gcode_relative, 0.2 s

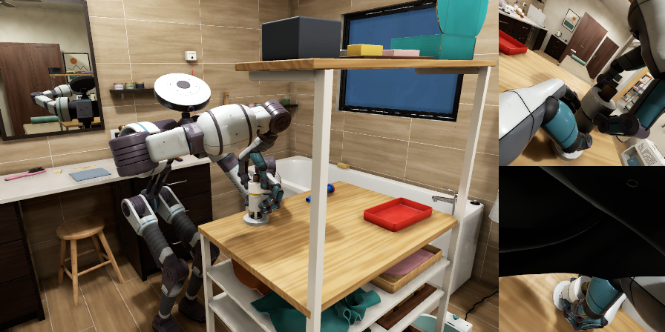R 650 -103 142, 19 -2 -98, -98 9 -19, 52, tips 21 21 153, 30 92 155, 6 94 155. L 656 -101 65, 1 -91 -41, -100 -1 0, 44, tips 21 -22 153, 30 -85 155, 6 -87 154. Camera 1319 -942 519, -61 74 -28, 77 63 -2

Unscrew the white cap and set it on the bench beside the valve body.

T1 G91 G1 X0.1 Y0.6 Z30.2 A0.0 B0.1 C-5.4 S37.6
T2 G91 G1 X0.0 Y-0.1 Z0.0 A0.0 B0.0 C0.0 S29.5
